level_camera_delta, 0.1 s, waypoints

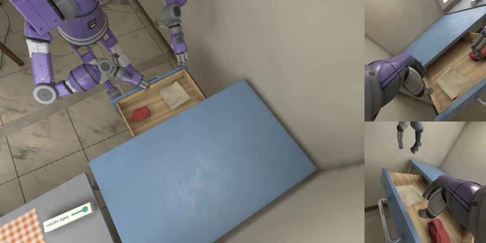R -203 973 596, 33 94 3, 90 -31 -32, 36, tips 15 20 124, 21 71 125, 4 71 125, -13 72 122. L -13 881 691, 4 99 -9, -36 10 93, 38, tips 15 -20 124, 21 -73 125, 4 -73 125, -12 -74 122. Base. Camera 1785, 1 93 36, 100 -1 0

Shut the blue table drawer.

R443506491489532506490t500505500i500494500m500493500r500493500 L500500500501500501501t500500500i500499500m500499500r500500500 B500500500
